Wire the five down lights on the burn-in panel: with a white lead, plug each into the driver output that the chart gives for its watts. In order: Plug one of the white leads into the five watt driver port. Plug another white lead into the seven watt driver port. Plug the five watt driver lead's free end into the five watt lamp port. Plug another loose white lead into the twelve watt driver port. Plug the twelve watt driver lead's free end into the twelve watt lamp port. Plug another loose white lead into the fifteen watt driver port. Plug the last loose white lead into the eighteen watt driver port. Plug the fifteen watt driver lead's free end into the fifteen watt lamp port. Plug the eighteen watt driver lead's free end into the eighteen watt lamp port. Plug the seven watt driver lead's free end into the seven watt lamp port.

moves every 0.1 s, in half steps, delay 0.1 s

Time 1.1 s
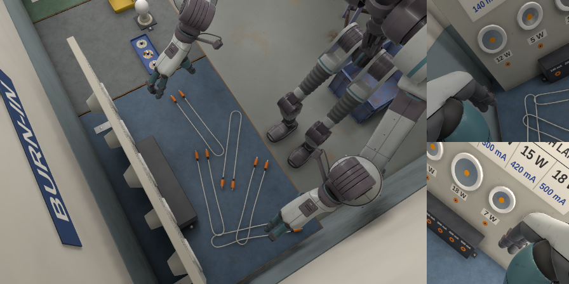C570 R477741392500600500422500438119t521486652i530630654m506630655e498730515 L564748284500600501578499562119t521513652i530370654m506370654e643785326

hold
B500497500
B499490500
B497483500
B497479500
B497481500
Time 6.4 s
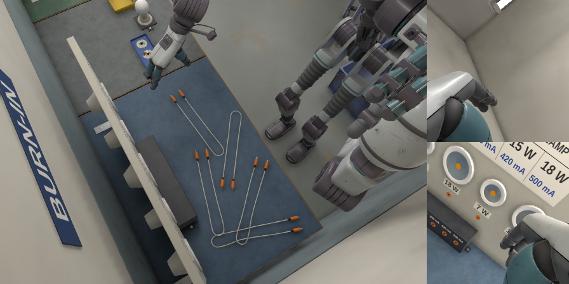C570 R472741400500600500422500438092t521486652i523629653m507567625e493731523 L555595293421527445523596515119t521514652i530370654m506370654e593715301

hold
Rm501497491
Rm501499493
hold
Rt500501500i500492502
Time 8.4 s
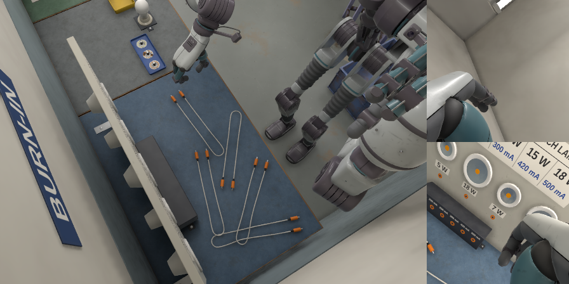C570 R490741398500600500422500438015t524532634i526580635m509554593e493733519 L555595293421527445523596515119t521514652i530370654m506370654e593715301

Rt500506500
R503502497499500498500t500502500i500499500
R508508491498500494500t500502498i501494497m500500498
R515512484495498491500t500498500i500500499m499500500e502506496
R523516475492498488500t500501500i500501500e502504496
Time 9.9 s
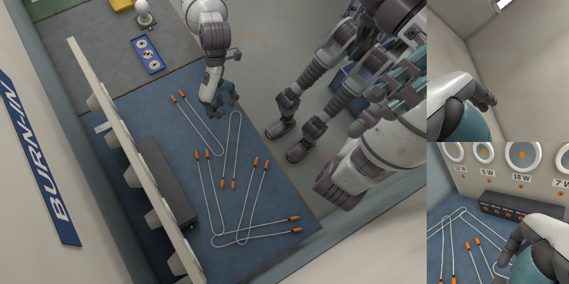C570 R529755369567569472433540437006t524539633i527578636m509554593e494741511 L555595293421527445523596515119t521514652i530370654m506370654e593715301

R590508442489518427500e508522485
R589502444493520422500e508522482
R582496445497522418500e508522482
R573494444502526414500e508524479
R561492442506528410500e510524478
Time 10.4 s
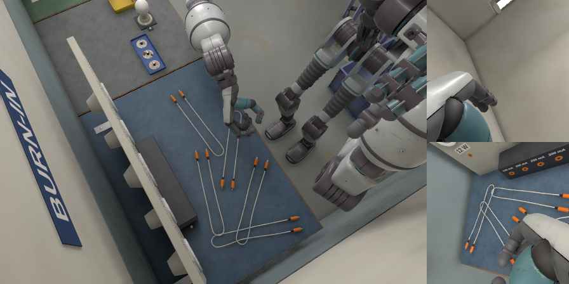C570 R552752353589509455465577447006t524539633i527578636m509554593e496746505 L555595293421527445523596515119t521514652i530370654m506370654e593715301

R548492442511530406500e510524478
R531492441516534403500e507522478
R514494443524536400500e504516478
R498492443527536397500e500508476
R480490446528536396500e493498474
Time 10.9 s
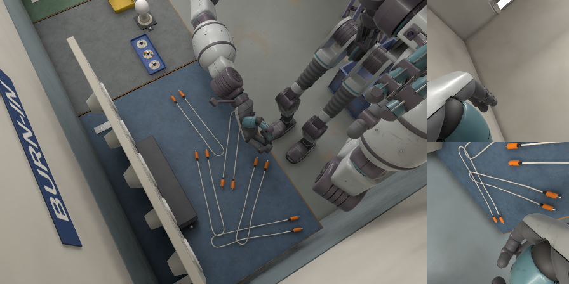C570 R556747338557457430523590463007t524539633i527578636m509554593e497751498 L555595293421527445523596515119t521514652i530370654m506370654e593715301

R465488451531534399500e488490474
R455484457533530404500e482480476
R449480463532526409500e476468476
R448482468531526414500e473462478
R447486472531526417500e473458478
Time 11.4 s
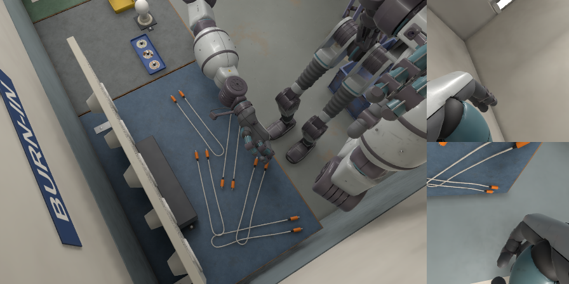C570 R541743325490461409582549470007t524539633i527578636m509554593e492746492 L555595293421527445523596515119t521514652i530370654m506370654e593715301

R448488477531526414500e472452480
R450498482532526419500e471450482
R457508490532524421500e476454484
R461514495532526424500e476452484
R465520499532526427500e477452486
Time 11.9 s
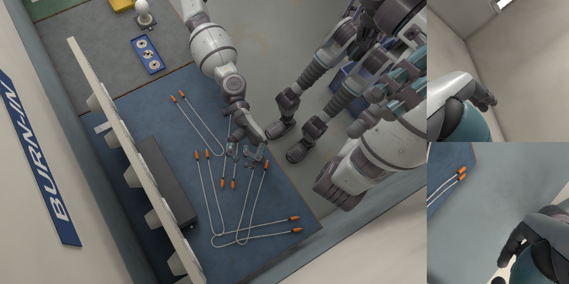C570 R528746322457505410590498457007t524539633i527578636m509554593e486734488 L555595293421527445523596515119t521514652i530370654m506370654e593715301

R470526505532528430500e478452484
R472530511533530431500e480452486
R479532516534530436500e481452487
R483532520532530440500e482452489
R488532526531532444500e485454489
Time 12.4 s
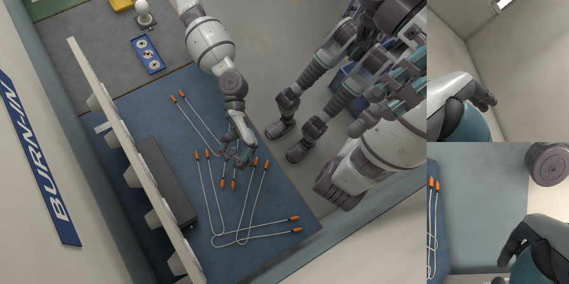C570 R521756326454557432563467430007t524539633i527578636m509554593e481722485 L555595293421527445523596515119t521514652i530370654m506370654e593715301

R492530531531532447500e486456491
R495528534530532450500e488458492
R496528535530532455500e489460494
R498524537528532459500e491460492
R500522537527530464500e492462494
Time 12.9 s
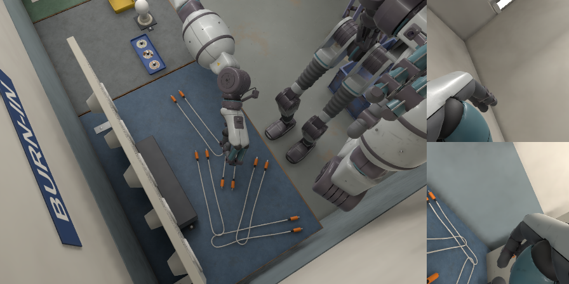C570 R520766338473590466520470407007t524539633i527578636m509554593e478712483 L555595293421527445523596515119t521514652i530370654m506370654e593715301

R503520537525528468500e492466494
R503516537523526472500e493468495
R505514536523524475500e493472495
R504508531521522479500e495474494
R504508529518520481500e496478495
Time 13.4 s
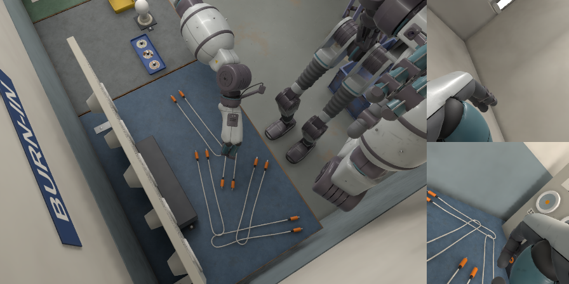C570 R522770347489599487495486401007t524539633i527578636m509554593e476705482 L555595293421527445523596515119t521514652i530370654m506370654e592715301

R504506526515518484500e497480497
R504506523514516488500e497482497
R503504519511512491500e499486496
R503502513509508492500e499490498
R502502509506506495500e499494498
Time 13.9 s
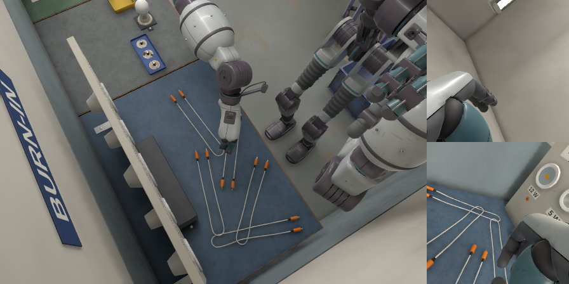C570 R523771353499600499481498402007t524539633i527578636m509554593e476701482 L555595293421528445523596515119t521514652i530370654m506370654e593715301

hold
R500502503
hold
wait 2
R499500496500494500500
R499502493500486500500
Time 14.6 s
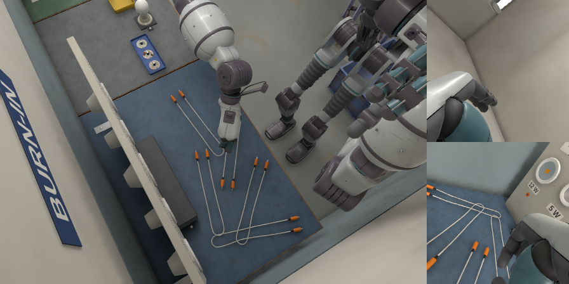C570 R523771354500600500480500402007t524539633i527578636m509554593e476700482 L555595293421527445523596515119t521514652i530370654m506370654e593715301

R500506484500474500500
R497512476500462500500
R495516467502448499500
R497520460502440499500e497472457
R496518456499440498500e498464443
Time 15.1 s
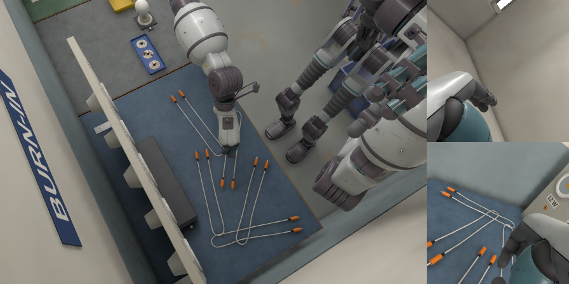C570 R523775347500600501519501402007t524539633i527578636m509554593e475696476 L555595293421527445523596515119t521514652i530370654m506370654e593715301

R496520456499442498500e501478438
R496520456499444498500
R496520456500444500500
R497522457500442500500
R497524454500438500500
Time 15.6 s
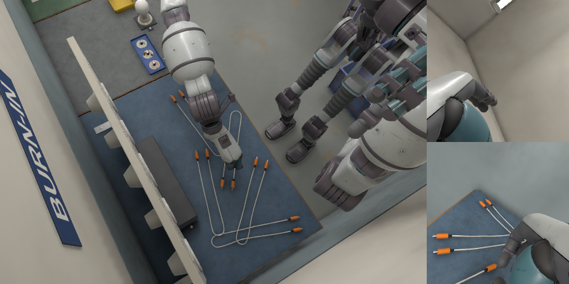C570 R522779337500600500561500421007t524539633i527578636m509554593e477699459 L555595293421528445523596515119t521514652i530370654m506370654e593715301

R497526454500436500500e524548415
R497524454500438500500e530538407
R497524454500438500500e536530402
R499526456498438501500e541526398
R500530460500440503500e545522397
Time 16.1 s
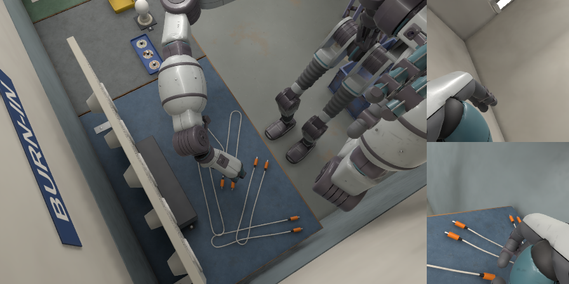C570 R521786325501600500594499467007t524539633i527578636m509554593e485710435 L555595293421527445523596515119t521514652i530370654m506370654e593715301

R498530464500444503500e548516403
R498526470500452503500e544510417
R499526480501462502500e538508435
R498522489503474503500
R498516494501484504500
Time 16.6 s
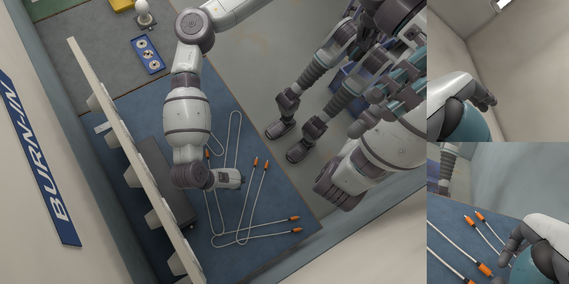C570 R521793317502600500600498509007t524539633i527578636m509554593e496713416 L555595293421528445523596516119t521514652i530370654m506370654e593715301

R500512497500492503500
R500506500
hold
hold
R498502501
R498504510
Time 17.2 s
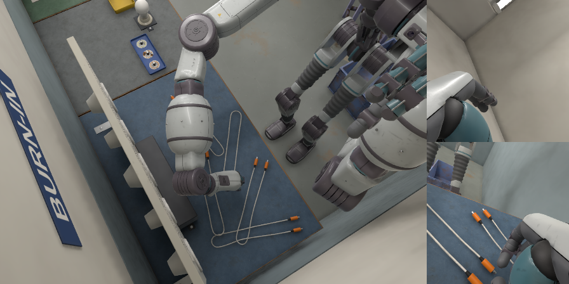C570 R520795317500600500599500515007t524539633i527578636m509554593e497714415 L555595293421527445523596515119t521514652i530370654m506370654e593715301

R494508521
R491520535
R488530545
R492538533e488512532
R496536517
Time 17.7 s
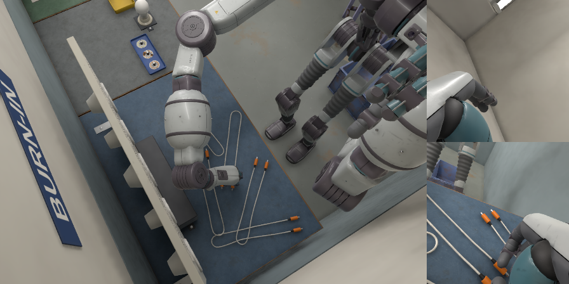C570 R519800324500600500599500514007t524539633i527578636m509554593e493717422 L555595293421527445523596515119t521514652i530370654m506370654e593715301

R501528504
R500520500
hold
hold
R501500502
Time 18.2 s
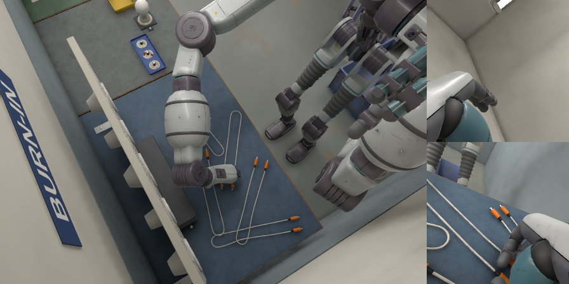C570 R518805325500600500599500514007t524539633i527578636m509554593e494719422 L555595293421527445523596515119t521514652i530370654m506370654e593715301

hold
hold
hold
hold
R500504500
R500508500
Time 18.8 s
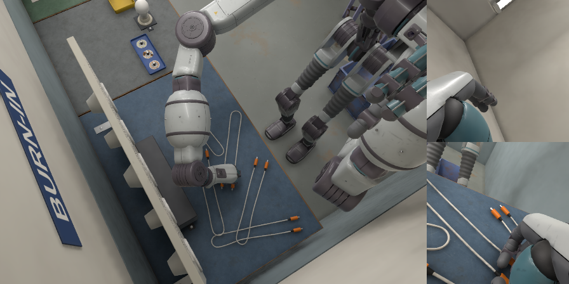C570 R518806326500600500599500514007t524539633i527578636m509554593e494719422 L555595293421527445523596515119t521514652i530370654m506370654e593715301

R500508500
R500508500
R500508500
R500508500
R500500500i499500500
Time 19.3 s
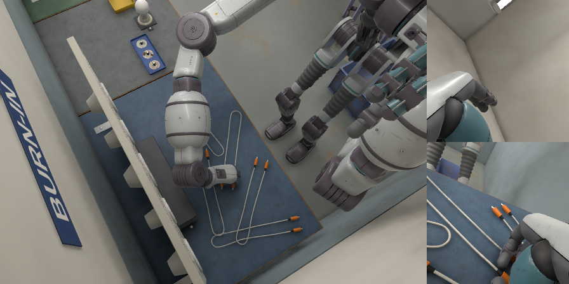C570 R519807326501600500599499515006t524539633i527577635m509554593e495720422 L555595293421527445523596515119t521514652i530370654m506370654e593715301

hold
Ri499501500
hold
hold
R500500500
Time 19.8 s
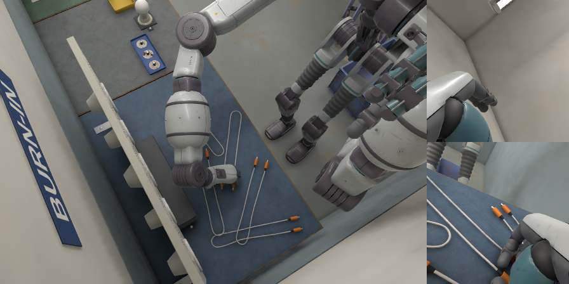C570 R519807326500600500599500515007t524539633i526578635m509554593e495720422 L555595293421527445523596515119t521514652i530370654m506370654e593715301

hold
R500504500
R500506500t500503500i500497500
Rt500505500i501496501
R497504500
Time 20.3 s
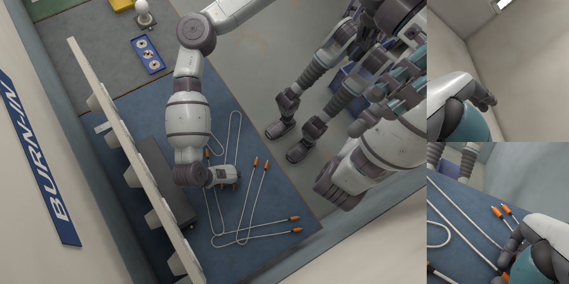C570 R519807326501600500599499515004t524541633i526577635m509554593e495720422 L555595293421527445523596515119t521514652i530370654m506370654e593715301

Rt500503500i501496501
Rt500503500i500495500
Ri500495500
Rt500499500i500495500
Rt500502498i500497499m500500499
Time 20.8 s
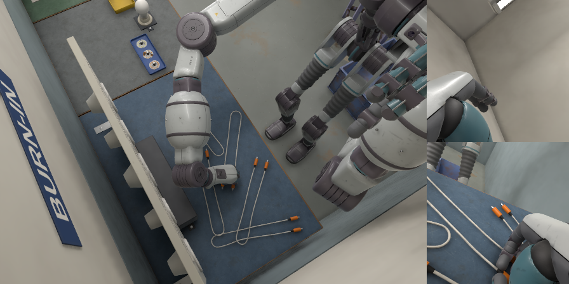C570 R519807325500600500599500514000t524544633i527571635m509554593e495720422 L555595293421527445523596515119t521514652i530370654m506370654e593715301

Rt502513493i503489494m500500497
Rt503522487i504481488m500499496
Rt503523486i504479486m500500496
Rt503520489i503481488m500500496
Rm500500496
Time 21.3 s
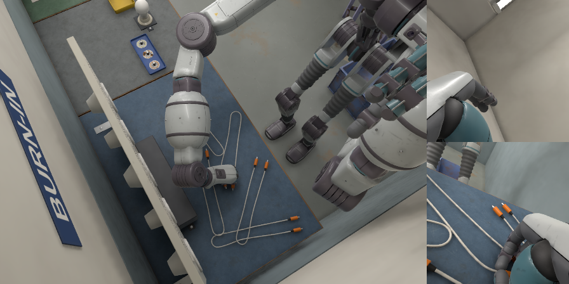C570 R518807326500600500599500515000t524549631i528568634m509554588e495720422 L555595293421527445523596515119t521514652i530370654m506370654e593715301

Rt504521488i504480487m500500496
Rt504522487i504479486m500500496
R502498499498502501500
R502488499501504502500i505478485m500500496
R499476496501512502500
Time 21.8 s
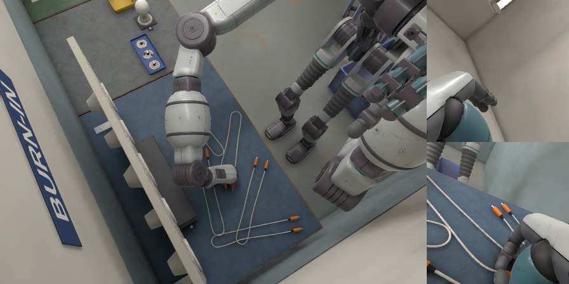C570 R518806326500600500599500513000t524550631i528568634m509554582e494720423 L555595293421527445523596515119t521514652i530370654m506370654e593715301

R496464490503526500500t504518489i504481488m500500496
R492460485504542499500t503515492i503484491m500501497e481480524
R489460478506554498500t503511494i503487493m500501497e480478526
R488466474506560498500m500502499e481482527
R488472471506564498500t502515492i500485491e482486529
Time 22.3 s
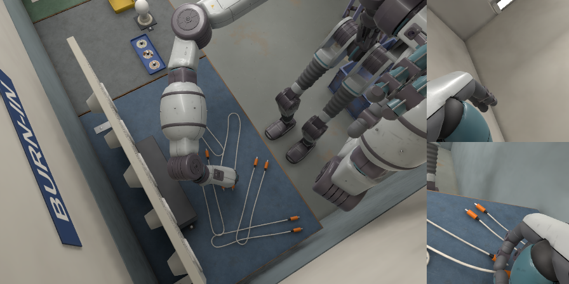C570 R516797321501600505597500475000t524550632i534566634m509555577e490715428 L555595293421527445523596515119t521514652i530370654m506370654e593715301

R486474469506566498500i497488493m500501501e482484529
R484478469506566495500t503512494i496490494m500499502e482484529
R484484469505564493500t505510496i500490495m500499504e484484524
R481488469503564495500t506511495i502489494m500499504e484482524
R478492469503564495500i502489493m500499504e486480520
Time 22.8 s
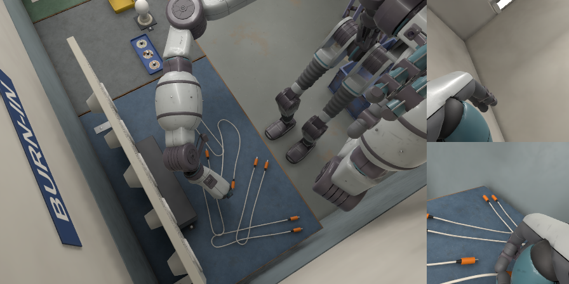C570 R513792313508599509567501425000t520550633i528567636m509555581e486710434 L555595293421527445523596515119t521514652i530370654m506370654e593715301

R479502470502558493500t506512494i502488493e491482514
R476512473500550494500t506513493i503487492m500500502
R473522476500538497500
R476528481500526497500t505514492i501486491
R481524487
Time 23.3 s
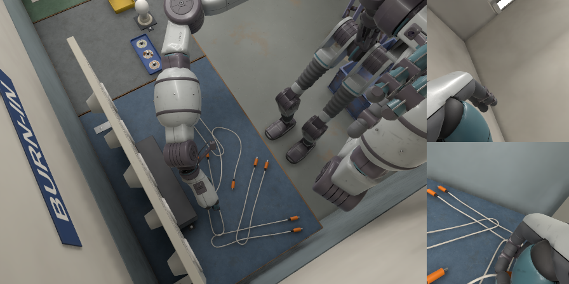C570 R507795306516598506532501405000t520549633i528567636m509555584e485708434 L555595293421527445523596515119t521514652i530370654m506370654e593715301

R488516492498504501500t506516492
Ri501486491m500500498
Rt505513494i500488493m500500497
R501500502m500500496
Ri503487492m500501497
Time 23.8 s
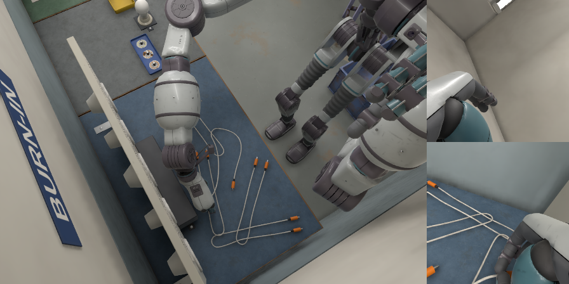C570 R505797305516599505531500405000t519550633i527566636m509555581e486710434 L555595293421527445523596515119t521514652i530370654m506370654e593715301

Rt507514493
hold
hold
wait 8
R498498501498504501500
R496498501500506503500
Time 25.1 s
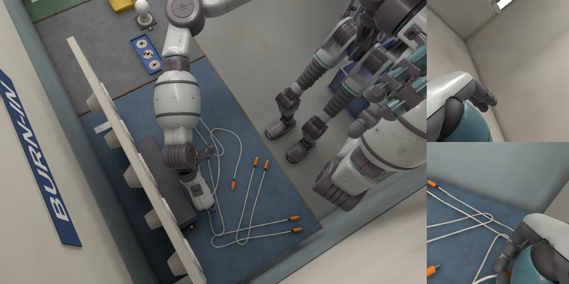C570 R505797305515599505530500405000t519550633i528566636m509556579e486709434 L555595293421527445523596515119t521514652i530370654m506370654e593715301

R493496504498510507500
R491494502497514508500
R490494501497514508500e491462505
R492498499498510507500m500500499
R492502497
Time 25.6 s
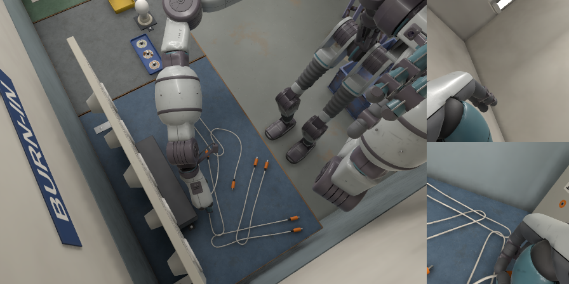C570 R503796306510599502520500402000t519550633i528566636m509556579e484702436 L555595293421527445523596515119t521514652i530370654m506370654e593715301

R495506497501502502500
hold
hold
hold
hold
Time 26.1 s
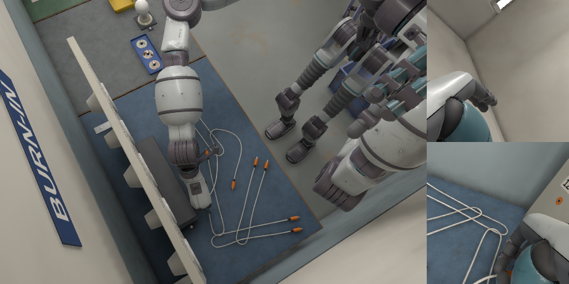C570 R502797305509600502519500402000t519550633i528566636m509556578e484702435 L555595293421527445523596515119t521514652i530370654m506370654e593715301

hold
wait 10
R499502498498500501500
R499504496
R498504494
R496504495
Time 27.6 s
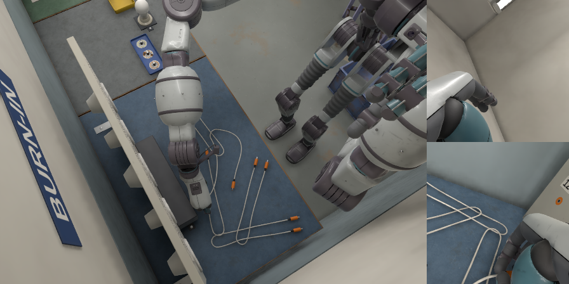C570 R502797305508600501519500402000t519550633i528566636m509556578e484703434 L555595293421527445523596515119t521514652i530370654m506370654e593715301

R495504497
R496506498
R497506497
R497506497
R496506495
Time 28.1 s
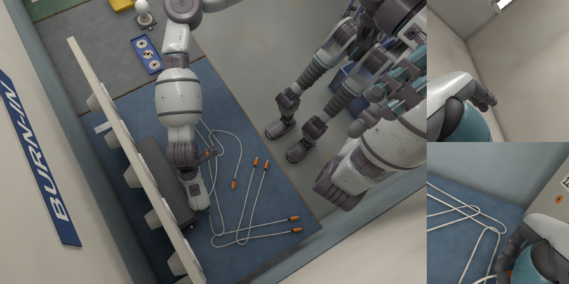C570 R501799304508600501519500402000t520550633i528566636m509556578e485704434 L555595293421527445523596515119t521514652i530370654m506370654e593715301

R496504495
R500498500t507518490i503484489
hold
Ri503483489
hold
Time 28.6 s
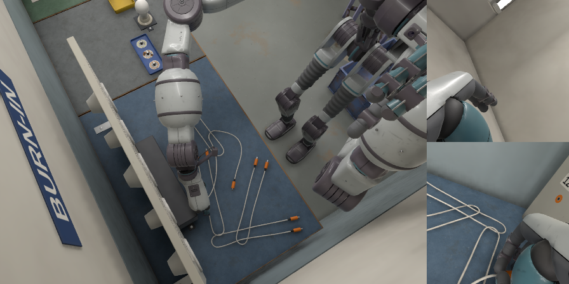C570 R500799304508600501519500402000t520550633i528566636m509556578e485704434 L555595293421527445523596515119t521514652i530370654m506370654e593715301

hold
hold
R500500500500500503500t506514492i502486491m500500499
R500498497499500508500t505510495i501490494
R500496494496500520500t505509496i501492495
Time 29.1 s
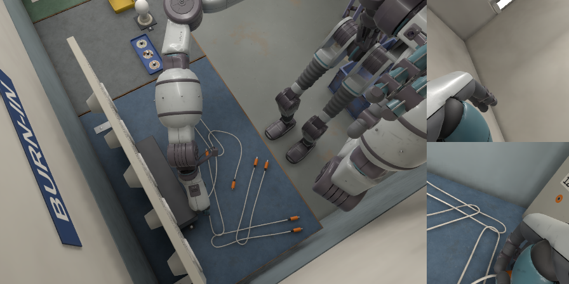C570 R500799304506600501519500402000t520550633i528566636m509556578e485703433 L555595293421527445523596515119t521514652i530370654m506370654e593715301

R501494492494500529500t505508496
R501492492494500532500m500500501
R501492492495500531500t505509496
R496496493497500521500i501491494e505472485
R496496495498500510500t504510495e503484492
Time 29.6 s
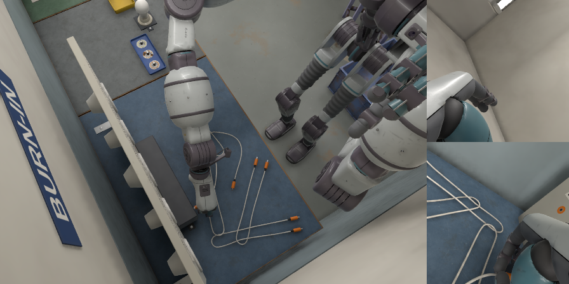C570 R500798302482598497519500402000t521549634i528566637m509556578e486692429 L555595293421527445523596515119t521514652i530370654m506370654e593715301

Rt505511495i502490494
Rt505511495
R495498497t505510495
R495498497t505516491i501485490m500500502
R492500494t506525485i502478483
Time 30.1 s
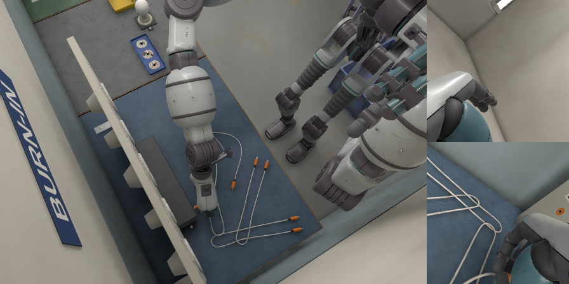C570 R500798302481598496519500402000t521549634i529566637m509556580e486691429 L555595293421527445523596515119t521514652i530370654m506370654e593715301

R488498492t507528482i504475480m500500501
R484498490t508528481i505474479m500500499
R481498490
R481498490
R482498492
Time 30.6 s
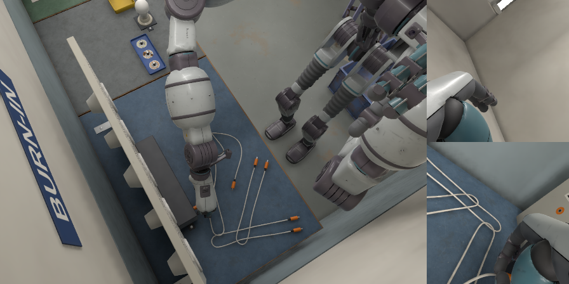C570 R499798301481598496519500402000t521549634i528566637m509556579e486691428 L555595293421527445523596515119t521514652i530370654m506370654e593715301

hold
hold
hold
R495498497500500500500
R503498500t508528482i505475480
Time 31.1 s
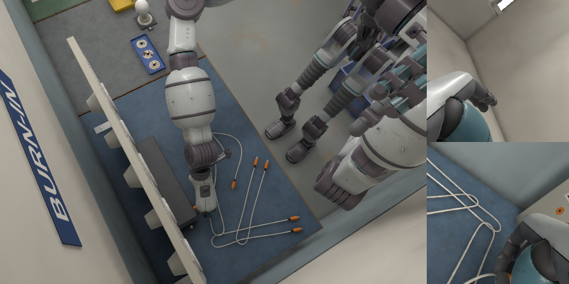C570 R499798301481598496519500402000t521549634i528566637m509556579e486692428 L555595293421527445523596515119t521514652i530370654m506370654e593715301

R504498502t507520487i504482485m500499503
Rt505504495i501497494m500500507
Rt504493499i499509498m500497510
R504496499t504491500i498510499m500499510
Rt503489502i498510501m500500507
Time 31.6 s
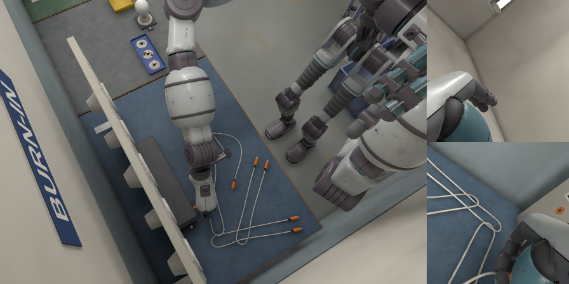C570 R500797301481598496519500402000t524543632i527574635m509553591e486691429 L555595293421527445523596515119t521514652i530370654m506370654e593715301

Rt501495502i499504501
R500500500
R504490502t499499500i500501500
R514480504
R535468501500504497500e499478498
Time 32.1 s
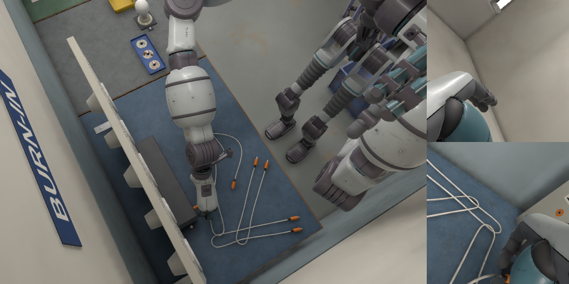C570 R502795302481598496519500402007t524539633i526578635m509554593e485690429 L555595293421527445523596515119t521514652i530370654m506370654e593715301

R560466496502508493500
R586470483503510492500
R605480475502514490500
R614490469502514490500e524516455
R613496468502514490500e529518448
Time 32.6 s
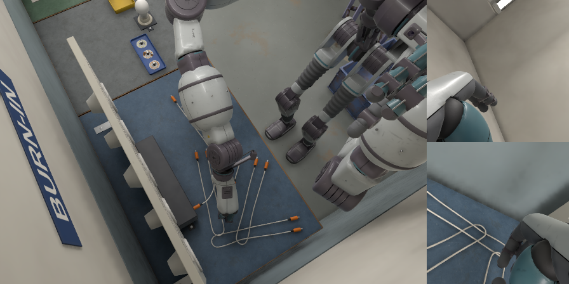C570 R527789296489599499508500400007t524539633i526578635m509554593e489690422 L555595293421528445523596515119t521514652i530370654m506370654e593715301

R611500466499514490500e532524445
R613508468499514490500e535534446
R606508469499514490500e537534449
R595512472501512492500e537534451
R575516477499510493500e532532461
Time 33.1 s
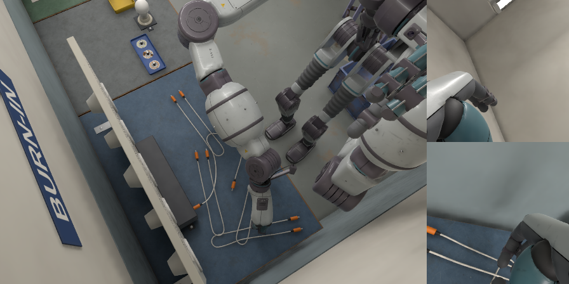C570 R555791289498600501495501400007t524539633i526578635m509554593e498698409 L555595293421527445523596515119t521514652i530370654m506370654e593715301

R556520483499508493500
R530518489499506496500
R516518497
R504510499
hold
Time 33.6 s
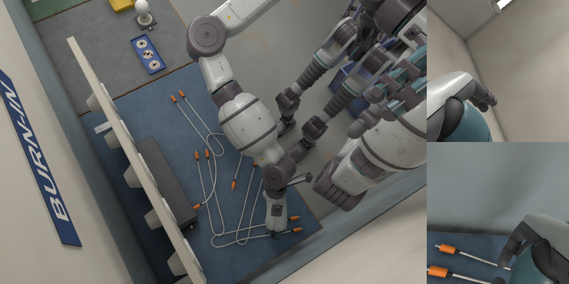C570 R561795287500600500492500400007t524539633i526578635m509554593e502703404 L555595293421527445523596515119t521514652i530370654m506370654e593715301

hold
R507508502
R514518501
R518534503
R518546503500502500500e513532494
R513548502e512530495
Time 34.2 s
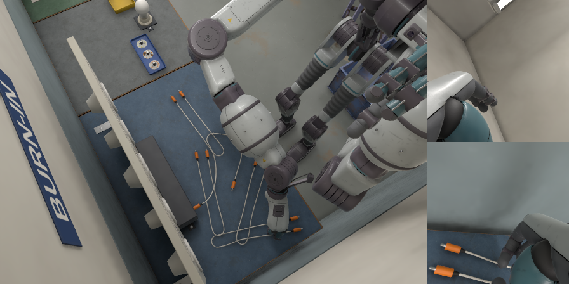C570 R564800287500600500492500400007t524539633i526578635m509554593e504708403 L555595293421527445523596515119t521514652i530370654m506370654e593715301

R506540500e509524498
R500526500
R500514500
R500508500
hold
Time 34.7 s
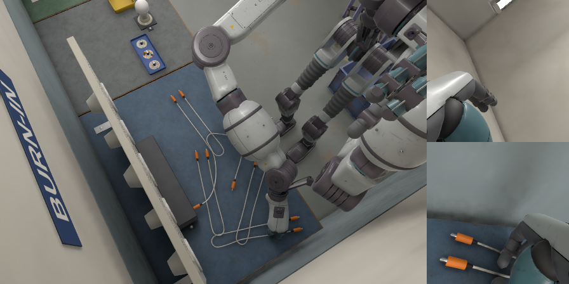C570 R565807287500600500491500400007t524539633i526577634m509554593e505712403 L555595293421527445523596515119t521514652i530370654m506370654e593715301

hold
Rt500502500i500500501
Rt500505500i500496501
hold
Rt500504500
Rt500503500i500496500
